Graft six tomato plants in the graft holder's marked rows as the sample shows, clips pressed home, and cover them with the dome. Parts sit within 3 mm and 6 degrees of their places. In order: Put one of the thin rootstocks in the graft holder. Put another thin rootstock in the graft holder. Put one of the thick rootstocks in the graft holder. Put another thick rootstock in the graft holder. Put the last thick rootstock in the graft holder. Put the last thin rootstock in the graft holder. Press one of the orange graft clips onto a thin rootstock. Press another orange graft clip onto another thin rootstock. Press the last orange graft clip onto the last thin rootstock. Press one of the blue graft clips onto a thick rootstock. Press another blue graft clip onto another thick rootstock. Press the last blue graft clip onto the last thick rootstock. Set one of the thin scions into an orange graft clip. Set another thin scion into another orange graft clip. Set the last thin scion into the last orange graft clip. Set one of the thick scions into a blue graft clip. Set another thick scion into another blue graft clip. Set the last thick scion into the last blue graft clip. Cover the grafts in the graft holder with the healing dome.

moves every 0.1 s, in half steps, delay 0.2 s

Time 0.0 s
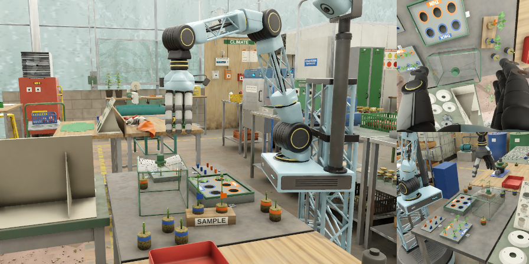C510 R485539535500600500502500400152t500408676i530590678m500590678r470590678e567451614

hold
B495500500
B482500500
B470500500
B466500500
B475500500
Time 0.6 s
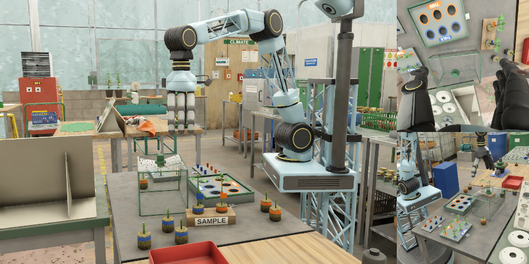C510 R489540535500600500502500400152t500408676i530590678m500590678r470590678e569451614

hold
hold
hold
hold
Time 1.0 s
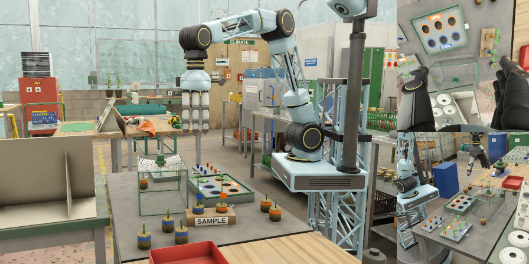C510 R498539535500600500502500400152t500408676i530590678m500590678r470590678e580450614

hold
hold
R500500500
R500490500e500492500
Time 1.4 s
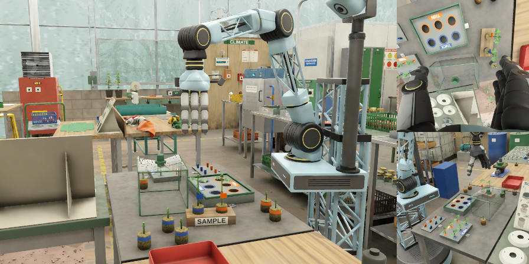C510 R498539535500600500502500400152t500408676i530590678m500590678r470590678e579450614

R500476500e500476500
R500460500e500460500
R502448501e502454501
R500444500e502454501
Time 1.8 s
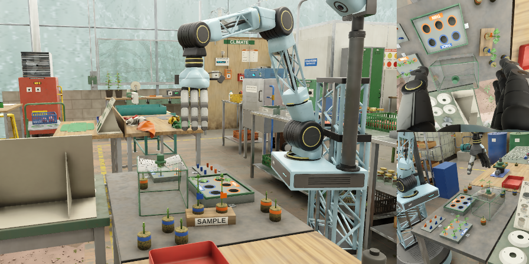C510 R498536535500600500502500400152t500408676i530590678m500590678r470590678e579449614

R500448500e502456501
R500454500e500456500
R500458500e500456500
R500464503e500456500
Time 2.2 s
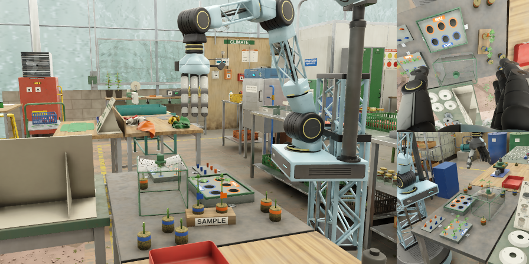C510 R498525535500600500502500400152t500408676i530590678m500590678r470590678e580439614

R500478503e498464499
R500492500
hold
hold
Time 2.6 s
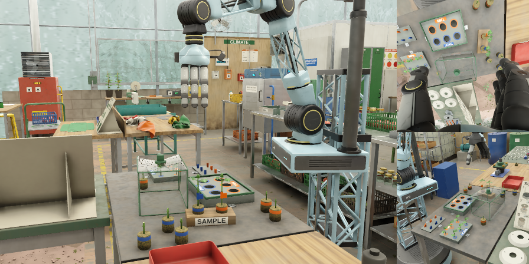C510 R498519535500600500502500400152t500408676i530590678m500590678r470590678e579431614

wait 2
Ri500503499r500503499
Ri500513494r500513494
Ri500520490r500520490
Ri500527483r500527483
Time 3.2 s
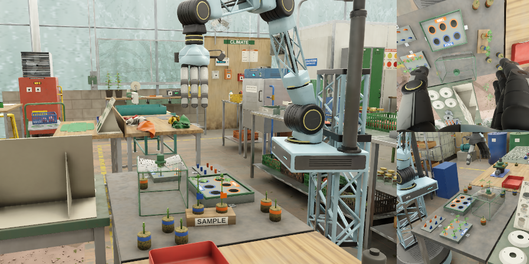C510 R498519535500600500502500400152t500408676i530591678m500590678r470591678e579430614

Ri500521485r500521485
Ri500513490r500513490
Ri500507494r500507494
hold
